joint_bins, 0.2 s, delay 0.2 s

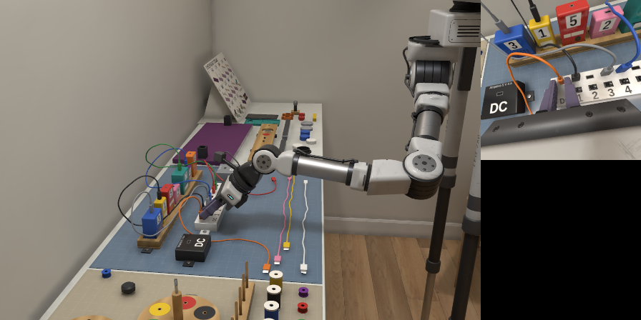R joints -85 61 86 95 -54 -50 -11, 826 292 806, 72 0 -69, 1 -100 1, 15. Torso joints 632. Base. Camera 552 1435 1381, 15 -93 -34, -99 -15 -2

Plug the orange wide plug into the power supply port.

120 132 130 140 126 124 124 34 127 128 128 128
